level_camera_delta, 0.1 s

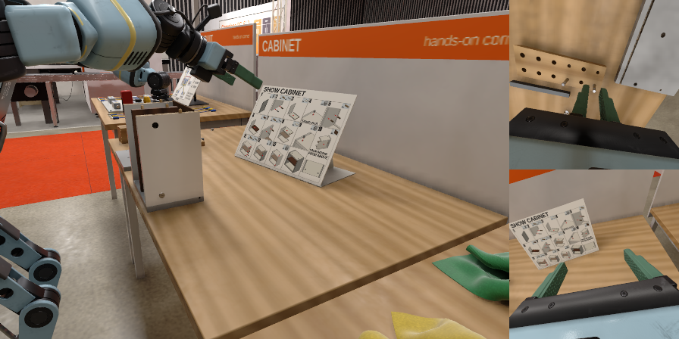R -28 57 763, 72 50 48, 55 0 -83, 104. L -376 307 1339, 1 100 0, -88 1 -48, 20. Base. Camera 1139, 0 33 94, 100 -1 0

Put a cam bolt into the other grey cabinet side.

R500500500 L498519501500500500500 B500500500
